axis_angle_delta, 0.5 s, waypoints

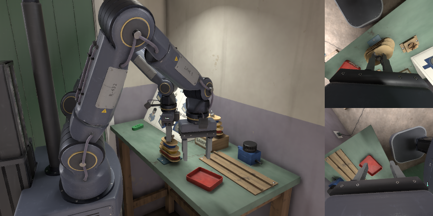R 402 -199 152, 0 0 -100, -98 21 0, 64. L 411 66 107, 0 0 -100, 47 88 0, 19. Base. Camera 68 -819 528, 32 90 -29, 94 -34 -2

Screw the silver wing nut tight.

right position: 0.0 0.0 0.0; rotation: -1.00 -0.01 -0.03 0.1
left position: 0.0 0.0 0.0; rotation: -0.22 0.87 -0.44 0.1; gripper: 5.0
base: 0.0 0.0 0.0
